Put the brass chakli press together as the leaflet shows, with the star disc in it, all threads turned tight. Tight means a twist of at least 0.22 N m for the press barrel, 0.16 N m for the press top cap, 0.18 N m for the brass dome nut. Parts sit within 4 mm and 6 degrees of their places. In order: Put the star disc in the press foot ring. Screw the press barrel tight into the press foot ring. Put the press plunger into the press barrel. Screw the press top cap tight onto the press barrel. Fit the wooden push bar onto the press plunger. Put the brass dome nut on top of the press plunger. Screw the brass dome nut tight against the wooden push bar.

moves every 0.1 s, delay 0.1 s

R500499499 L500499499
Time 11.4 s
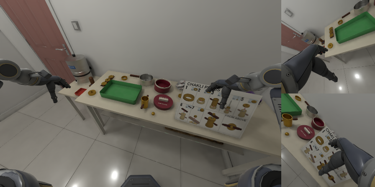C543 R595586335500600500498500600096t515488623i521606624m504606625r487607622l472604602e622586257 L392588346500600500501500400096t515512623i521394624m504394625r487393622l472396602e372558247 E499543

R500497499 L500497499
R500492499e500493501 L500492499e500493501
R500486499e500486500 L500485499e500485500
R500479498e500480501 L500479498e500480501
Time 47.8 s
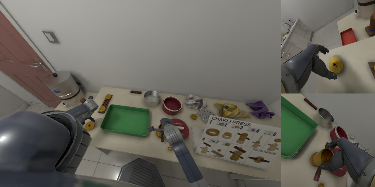C549 R539665313500600500515500599056t517507624i523578625m506579625r490543556l478542550e566634217 L396671328500600500598500520088t515505625i524402626m506401625r490460566l479461559e388592270 E520549

R501500497500458500500t499497500i500503500m500504500
R501501498500453500500t499494500i500510500m500510500r500498504l500498504
R501501498500451500500t499497500i500510500l500499503
R501500499500451501500t499500500m500505500r500498507l501498505
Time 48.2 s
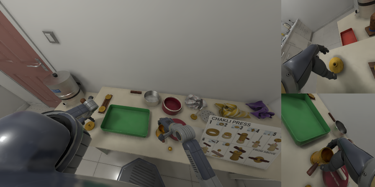C549 R539665312501600499459501591067t516503624i524585626m506585625r490543557l478541551e575632219 L396671328500600500598500520088t515505625i524402626m506401625r490460566l479461559e388592270 E520549

R501499500500451501500i500501500r500500504l500499502
R501499499500451501500t500502500i500498500r500500504l500500502
R500498499500452501500l500500502
R500498499500452501500t500501500r500500502
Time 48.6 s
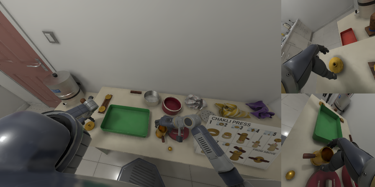C549 R539665312501600499408501540072t515503624i524591626m506590625r490541563l478540556e594622235 L396671327500600500598500520088t515505625i524402626m506401625r490460566l479461559e387592270 E520549

R500499498500451501500r500500502l500500502
R500500498500451501500l500500502
R500500499500452501500r500499501e490474550
R500500499500452500500
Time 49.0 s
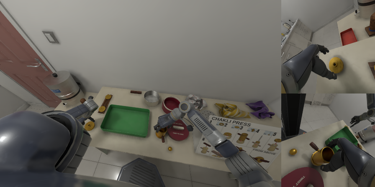C549 R539665312500600500405500467071t515503624i524590626m506590625r490541566l478540558e597611257 L396671327500600500598500520088t515505625i524402626m506401625r490460566l479461559e387592270 E520549

R501500499500452500500l501499501
R501499498500451500500
R501499499501455500500e477481531
R501500499500472500500
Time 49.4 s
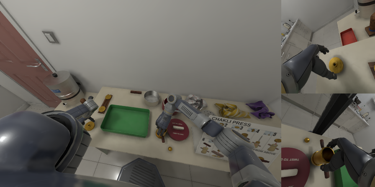C549 R539665312500600500452500412071t515504624i524590626m506590625r490540566l479539560e589601275 L396671327500600500598500520088t515505625i524402626m506401625r490460566l479461559e388592269 E520549

hold
R501500498
hold
Rt500504500i500497500m500496500
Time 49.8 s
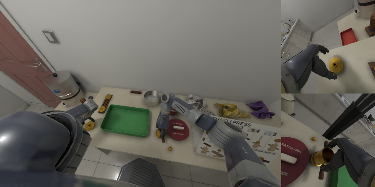C549 R539665312500600500475500403071t515504624i524590626m506590625r490540566l479539560e585598280 L396671327500600500598500520088t515505625i524402626m506401625r490460566l479461559e388592269 E520549

R499500497t500505500i500496500m500495500
R497500495t500505500i500496500m500495500
R498499495t500505500i500496500m500495500
Rt499500500i500496500m500495500
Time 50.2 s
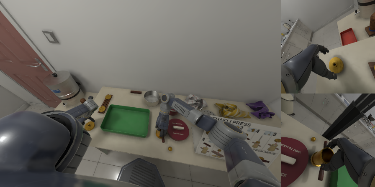C549 R538665311500600500475500403063t515508624i524586626m506585625r490540566l479539560e585599279 L396671327500600500598500520088t515505625i524402626m506401625r490460566l479461559e388592269 E520549

Ri500496500m500495500
Ri500495500m500495500
Ri500495500m500495500
Ri500495500m501500500
Rt500509500i500497500m500497499
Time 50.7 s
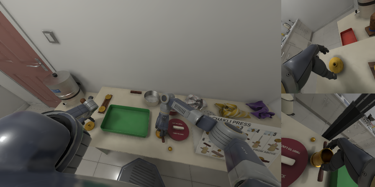C549 R538665311500600500475500403058t515506624i524579626m506579626r490540566l479539560e585599279 L396671327500600500598500520088t515505625i524402626m506401625r490460566l479461559e388592269 E520549

R501500500501501500500t501527497i499490498m500489497r500500497l500500498
R501502499501507500500t503542491i498482496m499481494
R501503499500517501500t504544489i498479495m499479493r500500497l501500497
R501503498500531501500t504545488i498477495m499477493r500500497l501501497
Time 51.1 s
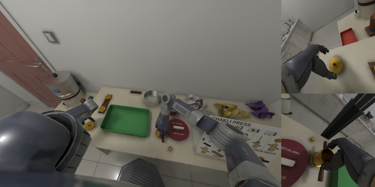C549 R538665311500600500467500406054t514509624i524579625m506578625r490540564l479539558e586599278 L396671327500600500598500520088t515505625i524402626m506401625r490460566l479461559e388592269 E520549

R501503498500543500500r500500497e522517470
R501503498500548500500r500500497l500500498
R501503498500549500500t505544488r500500497l500500498
R501503498500550500500e514524452
